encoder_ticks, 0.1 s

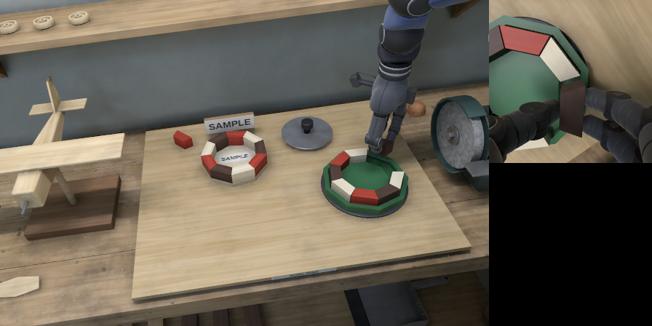R joints 133 44 -135 123 -64 17 -147, 648 -299 113, 1 -1 -100, 60 -80 2, 19, tips 0 -20 176, 15 21 178, -15 22 178. Torso joints 647. Base. Camera 60 168 737, 70 -17 -69, -31 -95 -8
3558,2553,508,3442,1315,2237,380,19,0,-20,176,15,21,178,-15,22,178,647,0,0,2048

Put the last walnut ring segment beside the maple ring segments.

3514,2576,551,3450,1288,2195,382,4,0,-11,173,15,13,176,-15,14,175,646,0,0,2048
